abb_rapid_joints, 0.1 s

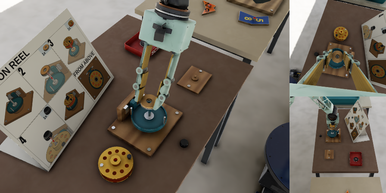R joints 55 45 101 -131 -30 -102, 626 -643 146, 43 3 -90, 8 -100 1, 48. Torso joints 154. Camera 1066 -364 760, -54 -36 -76, -56 83 1
MoveAbsJ [55.5,44.7,100.9,-131.0,-29.7,-102.2], vmax, fine, tool0;
g_MoveTo 48.4;
Set_torso [154.2];

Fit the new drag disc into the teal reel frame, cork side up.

MoveAbsJ [55.5,45.0,101.2,-130.4,-29.4,-103.0], vmax, fine, tool0;
g_MoveTo 38.7;
